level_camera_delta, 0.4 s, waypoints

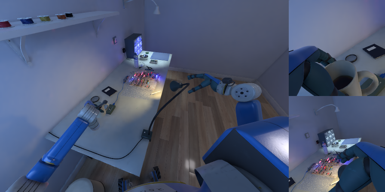R 256 334 428, -79 54 28, 25 -12 96, 96, tips 15 -12 123, 21 106 124, 4 106 125. L -330 540 419, 8 90 43, 83 17 -52, 74, tips 15 -1 125, 21 -93 127, 4 -87 125. Base. Camera 742, 0 71 71, 100 0 0

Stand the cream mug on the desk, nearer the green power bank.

R500500499500500500500 L598511528500554499485t501475499i500510501m500510498 B500500500
